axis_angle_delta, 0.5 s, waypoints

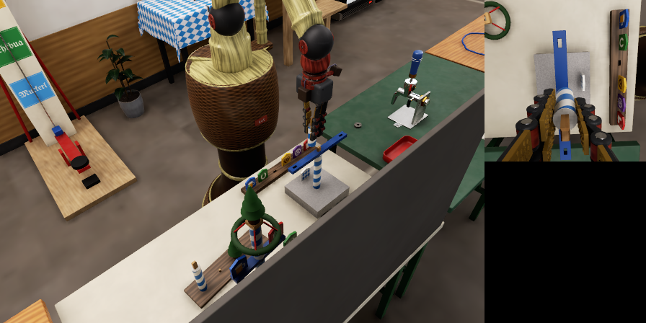R 555 -53 313, -1 0 -100, -100 -7 1, 23. Base. Camera 1168 -638 1012, -63 34 -69, 56 82 -10

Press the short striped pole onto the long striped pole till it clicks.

position: 0.4 1.3 -0.3; rotation: 0.91 -0.42 0.09 0.3; gripper: 0.0
base: 0.0 0.0 0.0
